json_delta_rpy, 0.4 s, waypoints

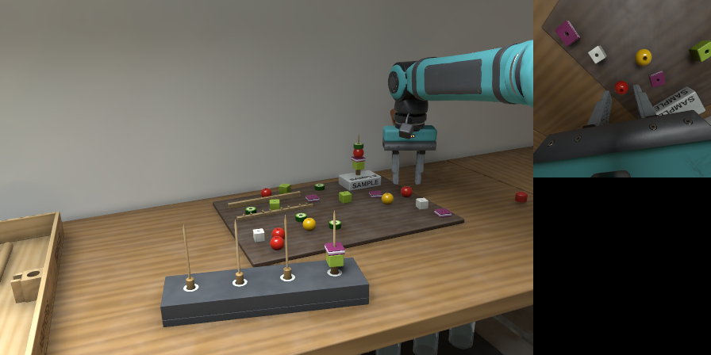R 824 124 55, 0 0 -100, 18 98 0, 39. Base. Camera -182 475 419, 95 -3 -32, -4 -100 -5

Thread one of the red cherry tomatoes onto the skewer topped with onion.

{"arm": {"position": {"x": -0.4, "y": -0.5, "z": -28.5}}}
